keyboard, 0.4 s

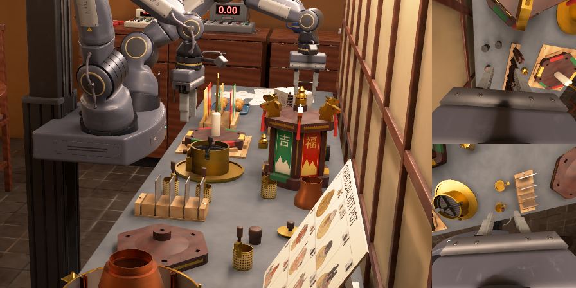R -57 414 1662, 0 100 1, -31 1 -95, 44. L 297 428 2078, 0 100 1, -100 0 7, 46. Base. Camera 651, 1 28 96, 100 -4 0

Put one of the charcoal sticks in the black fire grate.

R> a17 r20 s67 L> d19 f60 s26 e8
